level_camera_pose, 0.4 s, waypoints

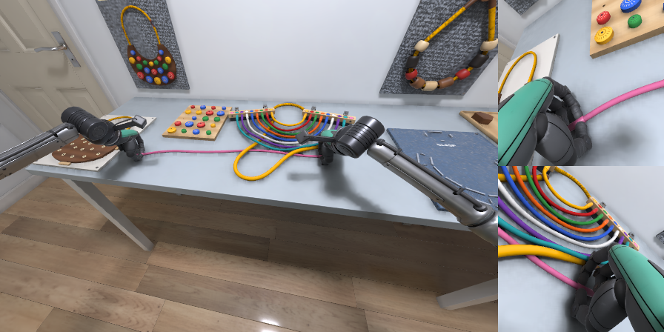R 209 382 421, 3 99 17, 17 -17 97, 0, tips 17 36 105, 20 55 107, 6 44 63, -10 42 56, -22 42 51. L -388 383 463, 0 100 2, 25 1 -97, 0, tips 18 -37 105, 19 -56 106, 7 -45 63, -10 -42 57, -22 -41 52. Base. Head 10 27. Camera 378, -4 69 72, 100 5 0
R552596355503599517517483597000t500500500i500500500m500500500r500500500l500500500 L403596366500600502525501403000t500500500i500500500m500500500r500500500l500500500 B500500500 E500500

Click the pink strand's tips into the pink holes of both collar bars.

R552594354503599517517483597000t504523486i504478483r500501500l501499500 L403595365500600501523501403000t503478486i504521486r500499499l500499500
